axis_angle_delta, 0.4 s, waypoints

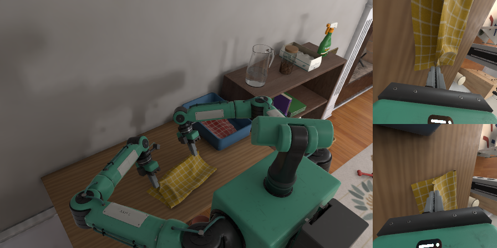R 578 -161 61, -47 -7 -88, -87 -14 47, 2. L 534 99 59, -48 -8 -88, -87 -13 48, 2. Base. Camera -176 545 1158, 57 -49 -66, -62 -78 4

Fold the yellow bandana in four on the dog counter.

right position: 2.4 0.4 -1.9; rotation: -0.21 0.97 -0.09 4.8; gripper: 0.3
left position: 2.5 0.5 -1.8; rotation: -0.13 0.99 -0.07 4.5; gripper: 0.3
base: 0.0 0.0 0.0
